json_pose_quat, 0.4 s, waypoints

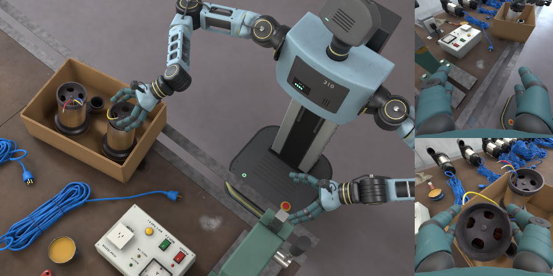R 564 -430 235, 72 -44 -54, -55 -84 -4, 75, tips 18 -46 131, 19 46 131, -19 53 130, -19 -54 130. L 450 160 261, 44 -70 -56, -85 -53 0, 112, tips 18 66 131, 19 -67 131, -19 -66 131, -19 66 131. Camera 1054 205 1506, -41 -25 -87, -63 77 7
{"right": {"position": [0.564, -0.430, 0.235], "rotation": [0.121, 0.838, -0.259, 0.466], "gripper": 0.075, "thumb": [0.018, -0.046, 0.131], "index": [0.019, 0.046, 0.131], "middle": [-0.019, 0.053, 0.130], "ring": [-0.019, -0.054, 0.130]}, "left": {"position": [0.450, 0.160, 0.261], "rotation": [0.228, 0.772, -0.427, 0.411], "gripper": 0.112, "thumb": [0.018, 0.066, 0.131], "index": [0.019, -0.067, 0.131], "middle": [-0.019, -0.066, 0.131], "ring": [-0.019, 0.066, 0.131]}}

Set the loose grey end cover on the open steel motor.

{"right": {"position": [0.563, -0.451, 0.231], "rotation": [0.120, 0.838, -0.257, 0.466], "gripper": 0.076, "middle": [-0.019, 0.004, 0.123], "ring": [-0.019, -0.004, 0.123]}, "left": {"position": [0.450, 0.161, 0.260], "rotation": [0.231, 0.770, -0.429, 0.412]}}
